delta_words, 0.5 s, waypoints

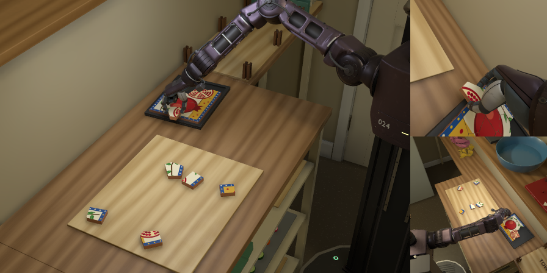R -93 1083 1568, 0 100 -1, -100 0 8, 23, tips 13 15 104, 12 64 105, 6 38 53, -8 35 48, -18 34 43. Base. Camera 1138, 0 60 80, 100 -1 0

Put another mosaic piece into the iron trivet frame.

R right 31 down 2 away 135 cw 12 close 15t501512498i501488498m500500500r500500500l500500500 B500500500
